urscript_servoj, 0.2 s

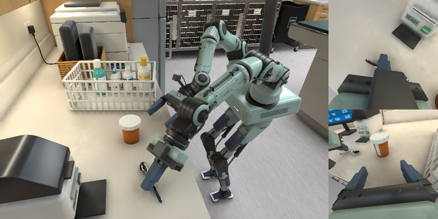R joints -47 62 1 73 51 -33 120, 493 323 36, 83 44 -35, 47 -88 0, 94. L joints 29 42 1 46 -22 27 10, 573 595 26, 62 40 -67, 54 -84 0, 0. Torso joints 287. Camera 602 943 489, -17 -82 -55, -98 20 1
servoj([-0.8251, 1.0863, 0.0229, 1.2746, 0.8945, -0.5751, 2.0942]) # right
rq_move(0) # right
servoj([0.5070, 0.7393, 0.0165, 0.8061, -0.3882, 0.4768, 0.1764]) # left
rq_move(255) # left
set_torso([0.287])

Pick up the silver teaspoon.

servoj([-0.8249, 1.0854, 0.0231, 1.2760, 0.8932, -0.5756, 2.0951]) # right
servoj([0.5530, 0.6195, 0.0294, 1.0480, -0.3838, 0.3542, 0.1568]) # left
